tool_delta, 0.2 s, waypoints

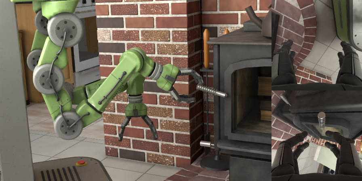R 190 384 1572, 84 50 20, 48 -87 13, 48, tips 18 -32 147, 18 32 146, -18 32 146, -18 -32 146. L -22 633 1816, 2 100 -5, -100 2 4, 126, tips 18 74 147, 18 -74 147, -18 -74 147, -18 74 147. Camera 991, -1 23 97, 100 5 0

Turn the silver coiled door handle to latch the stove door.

R507515492487502499499t500500500i500500500m500500500r500500500 L500500500500500500500
